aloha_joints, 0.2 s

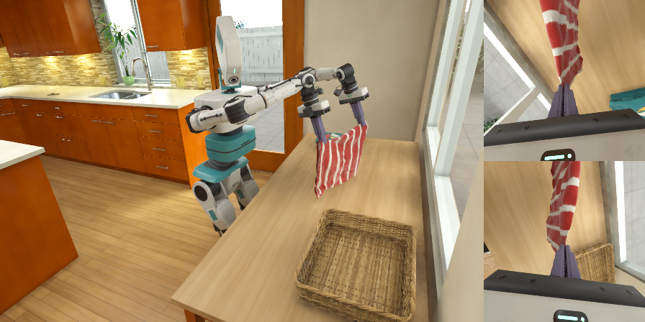R joints 108 14 -85 72 89 -93 -18, 582 -49 1083, 31 3 -95, 92 -24 29, 2. L joints 112 27 -99 62 -90 88 -69, 653 246 1081, 33 12 -94, -92 23 -30, 3. Torso joints 335. Base. Camera 1033 -1164 1558, -57 71 -42, 80 59 -8
[1.957, 0.479, -1.729, 1.084, -1.572, 1.535, -1.205, 0.02, 1.878, 0.248, -1.488, 1.255, 1.554, -1.623, -0.320, 0.02, 0.335, 0.000, 0.000, 0.000]

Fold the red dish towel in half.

[1.949, 0.469, -1.737, 1.078, -1.607, 1.493, -1.131, 0.02, 1.850, 0.236, -1.480, 1.185, 1.474, -1.569, -0.445, 0.02, 0.335, 0.000, 0.000, 0.000]
